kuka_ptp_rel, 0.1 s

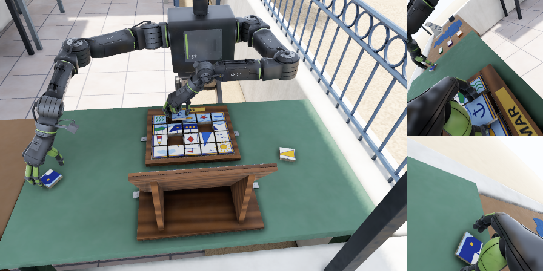R joints 104 61 -113 61 76 -53 40, 593 -615 31, 0 1 -100, 84 -54 -1, 79, tips 14 0 124, 24 94 125, 7 94 125, -10 41 66, -21 40 59. L joints 90 13 -92 109 85 -49 8, 335 -178 44, -1 0 -100, -2 100 0, 51, tips 15 -12 124, 23 -78 125, 6 -78 125, -10 -43 56, -22 -42 51. Torso joints 337. Base. Camera 1236 -197 793, -71 10 -70, 11 99 3

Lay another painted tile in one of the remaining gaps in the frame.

R: PTP_REL {A1 -0.34, A2 -0.25, A3 -0.17, A4 -1.00, A5 0.35, A6 0.55, A7 -0.48}
R: GRIP(78.5)
L: PTP_REL {A1 -0.08, A2 -0.63, A3 -0.01, A4 -0.75, A5 -0.06, A6 0.02, A7 0.01}
L: GRIP(36.3)
